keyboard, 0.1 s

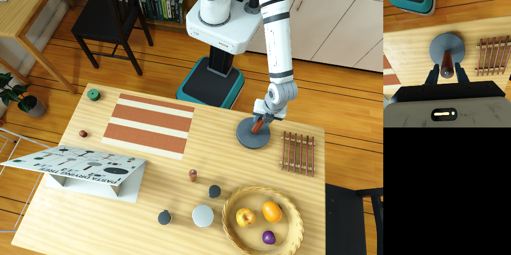R 273 806 359, 0 100 0, 97 0 -25, 40. Base. Camera 1719, -2 93 38, 100 2 0

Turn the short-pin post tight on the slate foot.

> q1
